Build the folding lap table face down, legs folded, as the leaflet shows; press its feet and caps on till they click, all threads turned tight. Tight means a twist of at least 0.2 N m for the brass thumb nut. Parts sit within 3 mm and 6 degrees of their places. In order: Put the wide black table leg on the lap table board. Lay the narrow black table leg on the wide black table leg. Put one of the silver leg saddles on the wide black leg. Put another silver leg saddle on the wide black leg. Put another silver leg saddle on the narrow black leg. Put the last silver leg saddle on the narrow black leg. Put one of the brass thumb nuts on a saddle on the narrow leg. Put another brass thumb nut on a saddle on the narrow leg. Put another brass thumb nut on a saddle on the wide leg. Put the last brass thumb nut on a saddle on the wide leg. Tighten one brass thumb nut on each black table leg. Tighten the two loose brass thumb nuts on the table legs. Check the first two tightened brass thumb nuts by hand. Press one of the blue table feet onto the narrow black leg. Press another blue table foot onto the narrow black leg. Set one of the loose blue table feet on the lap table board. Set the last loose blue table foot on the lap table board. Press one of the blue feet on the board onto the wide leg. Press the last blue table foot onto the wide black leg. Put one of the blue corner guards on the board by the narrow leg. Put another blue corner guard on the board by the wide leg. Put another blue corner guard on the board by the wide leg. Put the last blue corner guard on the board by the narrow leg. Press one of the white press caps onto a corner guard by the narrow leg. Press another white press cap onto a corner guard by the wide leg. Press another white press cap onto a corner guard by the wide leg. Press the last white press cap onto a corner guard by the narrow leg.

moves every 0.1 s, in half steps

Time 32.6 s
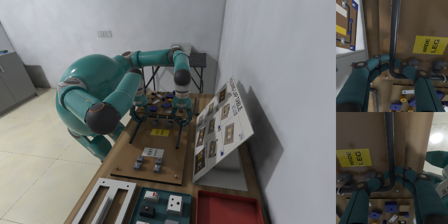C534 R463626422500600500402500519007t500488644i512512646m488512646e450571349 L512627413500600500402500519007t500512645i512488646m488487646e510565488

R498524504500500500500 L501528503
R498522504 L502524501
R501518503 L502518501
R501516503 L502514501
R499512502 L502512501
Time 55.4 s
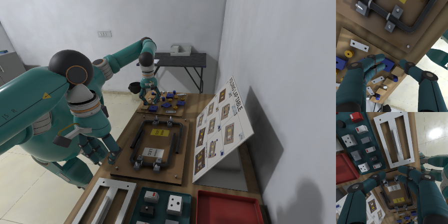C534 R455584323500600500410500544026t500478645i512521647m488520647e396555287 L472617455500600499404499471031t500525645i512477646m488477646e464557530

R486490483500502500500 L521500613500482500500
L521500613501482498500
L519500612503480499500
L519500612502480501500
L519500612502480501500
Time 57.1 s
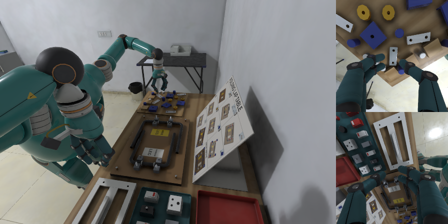C534 R453582320500600500410500544026t500478645i512521647m488520647e394555287 L482626508500600499418500442031t500525645i512477646m488477646e424555553

hold
hold
hold
L496512498
L495524498502498501500
L495532498
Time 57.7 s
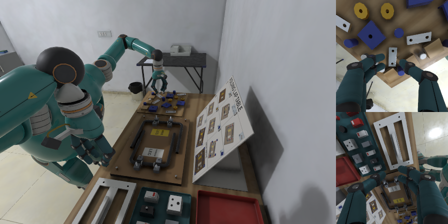C534 R453582320500600500410500544026t500478645i512521647m488520647e394555287 L482628507500600500419500442031t500525645i512477646m488477646e424555553

L496534498500498500500
L498530499
L500524500
L500514500
hold
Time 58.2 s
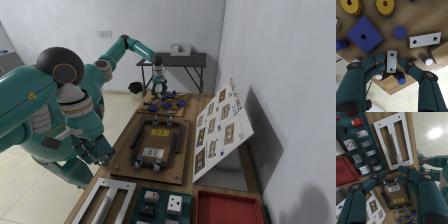C534 R453582320500600500410500544026t500478645i512521647m488520647e394555287 L481635507500600500419500441031t500525645i512477646m488477646e426556553

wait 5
L502498501
hold
L500500500
hold
Lt500497500i500504500m500503500
Lt500496500m500504500
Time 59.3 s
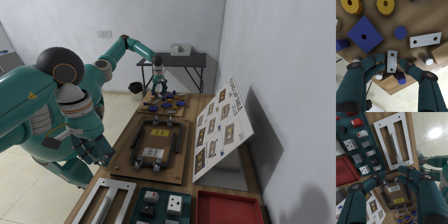C534 R453582320500600500410500544026t500478645i512521647m488520647e394555287 L481635507500600500419500441030t500524645i512477646m488477646e426556553

L500502500t500496500i500504500m500504500
Lt500496500i500504500m500504500
Lt500496500i500504500m500504500
Lt500496500i500504500m500504500
Lt500496500i500504500m500504500
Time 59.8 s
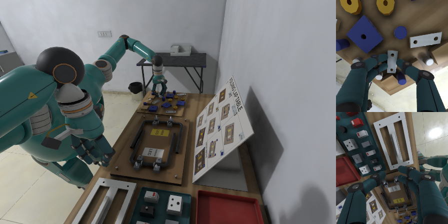C534 R453582320500600500410500544026t500478645i512521647m488520647e394555287 L481635507500600500419500441016t500517645i512484646m488484646e426556553

Lt500496500i500504500m500504500
Lt500501500i500505500m500499500
Lt500498499i500502499m500502499
Lt500495498i500503498m500504498
hold
hold
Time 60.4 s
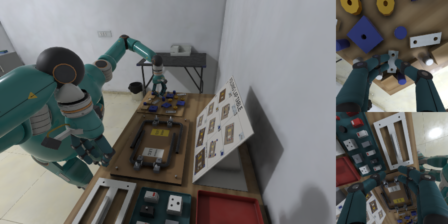C534 R453582320500600500410500544026t500478645i512521647m488520647e394555287 L481635507500600500419500441009t500514644i512487645m488487645e426556553

Li500502500
Lt500498500i500502500m500502500
Lt500497500i500503500m500503500
Lt500496499i500503499
Li500504499m500504499
Lt500495497m500505498
Lt500494497i500505498
Lt500493497m500506498
L500498500t500492497i500506498
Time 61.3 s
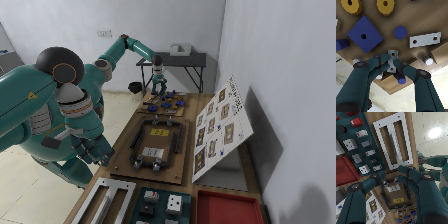C534 R453582320500600500410500544026t500478645i512521647m488520647e394555287 L481635507500600500419500441006t500512644i512489645m488489645e426556553

L498480499m500507498e494506504
L498458499t500492496
L501440494
L500432485500504500500
R500500500 L500438461500512500500
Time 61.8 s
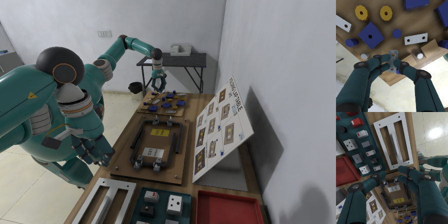C534 R453582320500600500410500544026t500478645i512521647m488520647e394555287 L481623506500600500418500442006t500511644i512489646m488489646e424556554

L500454432500520500500
L500474410500526500500
L498490398499530502500
L498500394499532502500
L501502393500532500500
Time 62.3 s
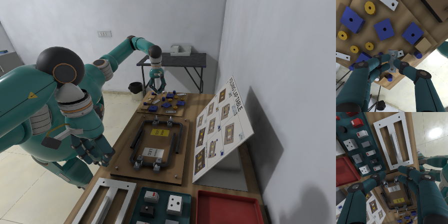C534 R453582321500600500410500544026t500478645i512521647m488520647e394555287 L480617483500600500407500463006t500511644i512489646m488489646e442557547

L501500393500532500500e593504441
L498500394500532500500e588500432
L498500394498530499500e582502426
L498500394497530501500e577502419
L498500394499532502500
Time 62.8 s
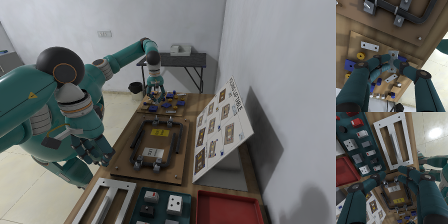C534 R453582321500600500410500544026t500478645i512521647m488520647e394555287 L480617454500600500400500492006t500511644i512489646m488489646e466558527

L497500395500532500500
L499504401498530499500
L499508411498526499500
L498516437498518499500
L500520467498510499500e512504468
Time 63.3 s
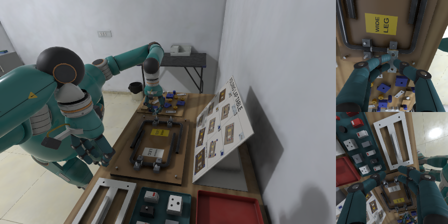C534 R453582320500600500410500544026t500478645i512521647m488520647e394555287 L479619430500600500401500517006t500511644i512489646m488489646e479560505

L501514487
hold
hold
hold
L497510501500502500500
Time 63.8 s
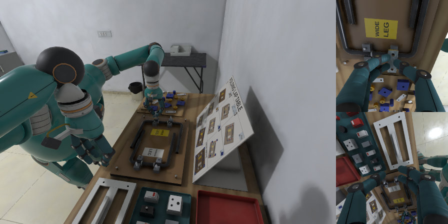C534 R453582321500600500410500544026t500478645i512521647m488520647e394555287 L479621428500600499402500519006t500511644i512489646m488489646e480560503

L496516500
L496518500
L498514499
hold
hold
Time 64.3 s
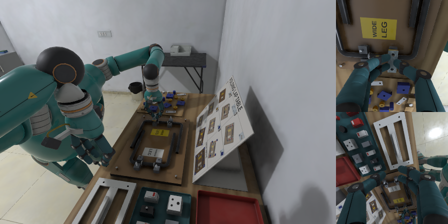C534 R453582321500600500410500544026t500478645i512521647m488520647e394555287 L479624428500600500402500520006t500511644i512489646m488489646e480562503

hold
L499510502
L499518502
L500522500
L500518500
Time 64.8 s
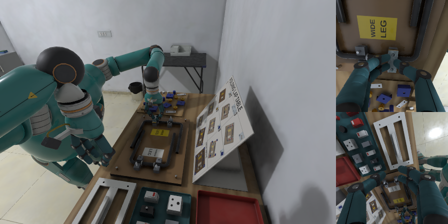C534 R453582321500600500410500544026t500478645i512521647m488520647e394555287 L478628428500600500402500520006t500511644i512489646m488489646e481564503

L500512500
hold
hold
L500500500m500506497
Lt500496498i500502498m500502498
Lt500504500i500496500m500496500
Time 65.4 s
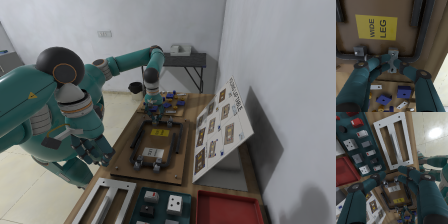C534 R453582321500600500410500544026t500478645i512521647m488520647e394555287 L478628428500600500402500520006t500512644i512489645m488489645e481565503

Lt500509502i500491501m500491501
Lt500511502i500491501m500491501
Lt500507502i500493501m500493501
L499496502t500505501i500495501m500495501
L498478504t500504500i500496500m500496500
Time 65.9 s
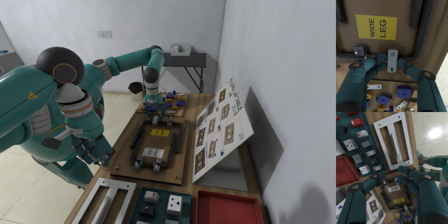C534 R453582321500600500410500544026t500478645i512521647m488520647e394555287 L478628429500600500402500520026t500522646i512479647m488479647e481565504

L498458508500502500500i500497500m500497500
L499450530500508500500
L498450558500516500500
L497468584500522500500e456482581
L495488597500524500500e446490590
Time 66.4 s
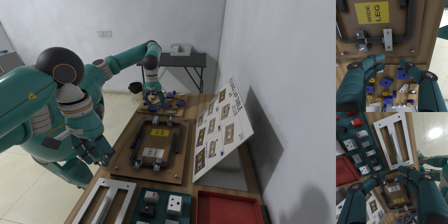C534 R453582321500600500410500544026t500478645i512521647m488520647e394555287 L478617443501600499405501532031t500525645i512477646m488477646e474559515

L495498603502526501500e438498593
L496500604502526501500e429496588
L496500604502526501500
L496502606502526501500
L496502606502526501500
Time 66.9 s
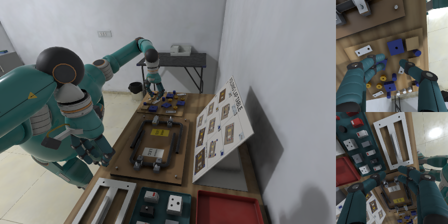C534 R453582321500600500410500544026t500478645i512521647m488520647e394555287 L477617471500600500416500554031t500525645i512477646m488477646e454558539

L495504601502526501500
L496518586502522501500
L497532569502518501500
L499538541
L500534515500504500500
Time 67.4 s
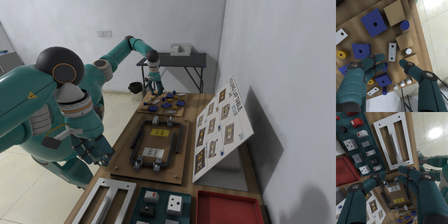C534 R453582321500600500410500544026t500478645i512521647m488520647e394555287 L476624488500600500425500566031t500525645i512477646m488477646e435557550

L501520503
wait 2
L500500500
L500502500
L500514500
L500526500
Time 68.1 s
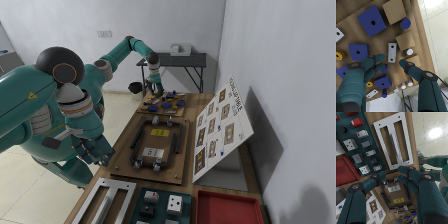C534 R453582320500600500410500544026t500478645i512521647m488520647e394555287 L476627489500600500425500566031t500525645i512477646m488477646e435558550

L499532502
L501534503
L500530500
L500524500
hold
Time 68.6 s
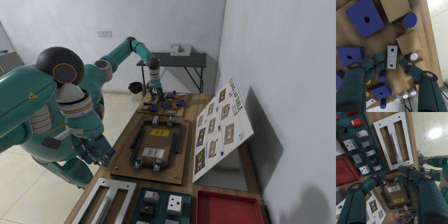C534 R453582321500600500410500544026t500478645i512521647m488520647e394555287 L476635489500600500425500566031t500525645i512477646m488477646e437559550

L500504500
hold
hold
Lt500495500i500505500m500505500
hold
Lt500495500
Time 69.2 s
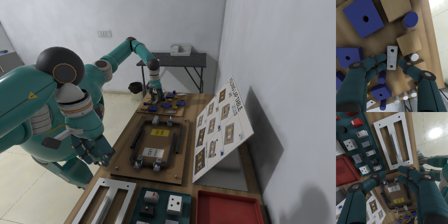C534 R453582321500600500410500544026t500478645i512521647m488520647e394555287 L476635489500600500425500566023t500521645i512480646m488480647e437559550

Lt500495500i500505500m500505500
Lt500495500i500505500m500505500
Lt500495500i500505500m500505500
Lt500495500i500505500m500505500
Lt500499500i500501500m500501500
Lt500495498i500504498m500504498
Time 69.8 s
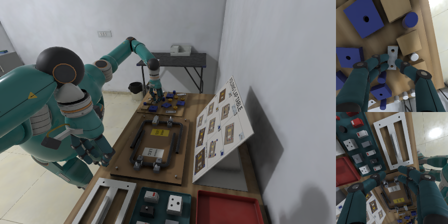C534 R453582320500600500410500544026t500478645i512521647m488520647e394555287 L476635489500600500425500566013t500515646i512485647m488486647e437559550

hold
Lt500494498i500505499m500505499
Li500504499m500504499
Lt500496498i500504499m500504499
Lt500495498
Lt500494498i500505499m500505499
L500490500t500493497i500505498m500505498
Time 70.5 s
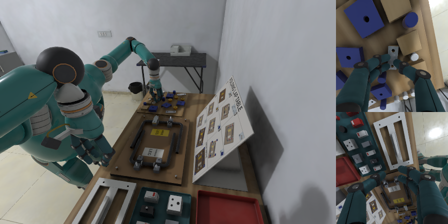C534 R453582320500600500410500544026t500478645i512521647m488520647e394555287 L476635489500600500425500566006t500511644i512489646m488489646e437559550

L500472500i500506498m500506498
L502450496t500492496
L502434492t500491496i500507497m500507497
L509434476500494500500t500490496i500508497m500508497
L518446451500488500500
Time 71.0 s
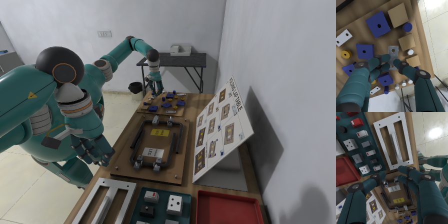C534 R453582321500600500410500544026t500478645i512521647m488520647e394555287 L478620485500600500423500564005t500511644i512489646m488489646e437557549

L527464427500484500500e577502461
L532484411500480500500
L535496404500476500500
L536502402499476502500
L536500402500476500500
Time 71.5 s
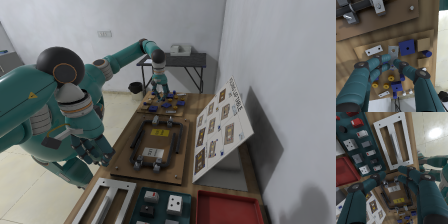C534 R453582321500600500410500544026t500478645i512521647m488520647e394555287 L486617461499600500412499547005t500511645i512489646m488489646e461560534

L536500402500476500500e574506415
L534500401500476500500e563502415
L533500403499478497500e554500410
L533504408499478497500
L532506411498478499500
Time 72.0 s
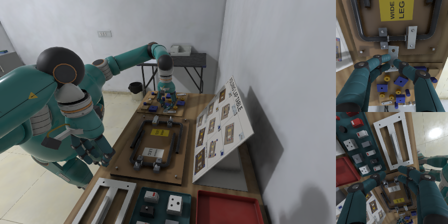C534 R453582320500600500410500544026t500478645i512521647m488520647e394555287 L496617435500600500404500527005t500511645i512489646m488489646e477561510

L525512430500484500500
L515518458500490500500
L506518481
L502510495
hold
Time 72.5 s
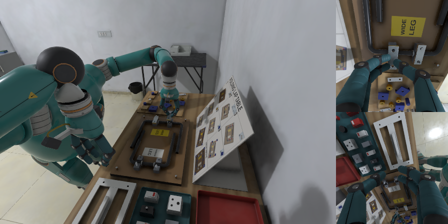C534 R453582321500600500410500544026t500478645i512521647m488520647e394555287 L498621427499600500402499521005t500511645i512489646m488489646e482564499

hold
hold
L502508501
L503516499
L503516499
L502512501
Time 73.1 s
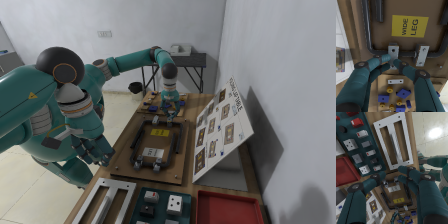C534 R453582320500600500410500544026t500478645i512521647m488520647e394555287 L499623426499600500402499521005t500511645i512489646m488489646e482565499

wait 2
L500500500
hold
L500502500
L500510500
L500518500
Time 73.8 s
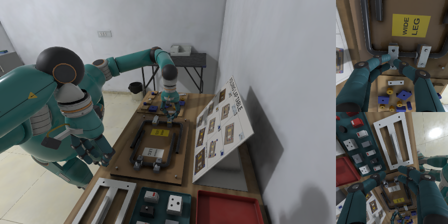C534 R453582321500600500410500544026t500478645i512521647m488520647e394555287 L499625427499600500402499521005t500511645i512489646m488489646e482566499

L500520500
L500518500
L500512500
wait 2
L500500500t500492496i500506497m500506497
Lt500499498i500500499m500500499
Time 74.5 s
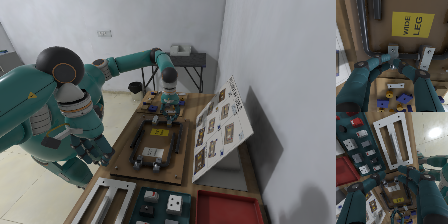C534 R453582321500600500410500544026t500478645i512521647m488520647e394555287 L499628427499600500402499521005t500511645i512489646m488489646e482567499

Lt500507500i500493500m500493500
Lt500510501i500491501m500491501
Lt500510501i500491501m500491501
Lt500506501i500495501m500495501
L500496500t500505500i500495500m500495500
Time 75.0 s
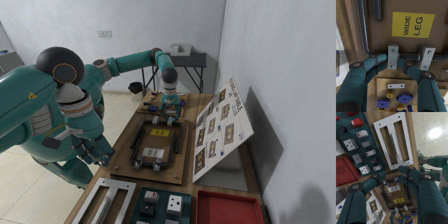C534 R453582321500600500410500544026t500478645i512521647m488520647e394555287 L499628427499600500402499521025t500522645i512480646m488480646e482567499

L501476503500498500500i500496500m500496500
L502456510500494500500
L507448532500480500500e485468528
L513452559500462500500e478470549
L519470583500448500500e469478567
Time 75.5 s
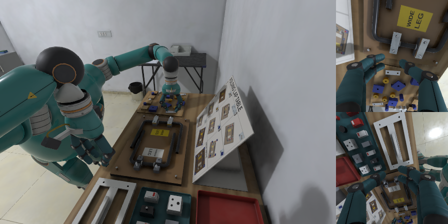C534 R453582320500600500410500544026t500478645i512521647m488520647e394555287 L501617435500600500400500501031t500524645i512476646m488476646e479562505

L523490599500438500500
L525500604500434500500
L525502604500432500500
L524500606502432501500
L524500606502434501500
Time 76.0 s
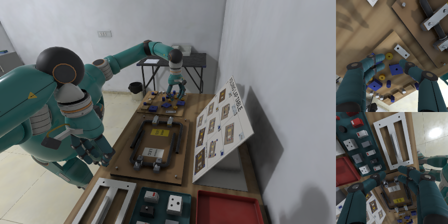C534 R453582320500600500410500544026t500478645i512521647m488520647e394555287 L508617463499600500418499442031t500524645i512476646m488476646e469561525

L524500606503434499500
L525500604501434498500e454492547
L524500606500434500500e458492540
L523498603500434500500e463496534
L522500605502432501500e467500529
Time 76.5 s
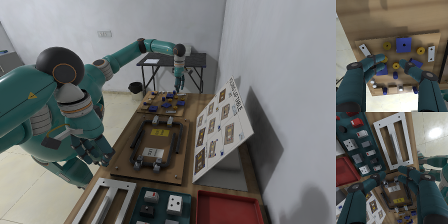C534 R453582320500600500410500544026t500478645i512521647m488520647e394555287 L515617491500600499468499405031t500524645i512476646m488476646e457560537

L524504601503434499500e471502524
L521518589503444499500e479500517
L516532571500456500500e485506513
L510538540500474500500
L504536515503490499500
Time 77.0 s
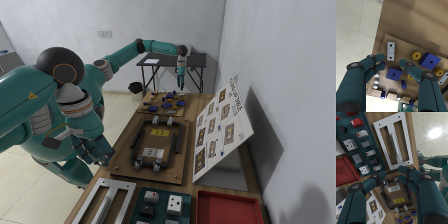C534 R453582321500600500410500544026t500478645i512521647m488520647e394555287 L520624510499600500508500400031t500524645i512476646m488476646e452561542

L503520503
hold
hold
hold
L502512501
L504526502498498499500
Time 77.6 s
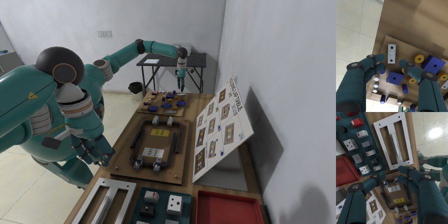C534 R453582320500600500410500544026t500478645i512521647m488520647e394555287 L520627510500600500508500400031t500524645i512476646m488476646e452562542

L503534503
L503534503
L502530501
L500524500
L500514500
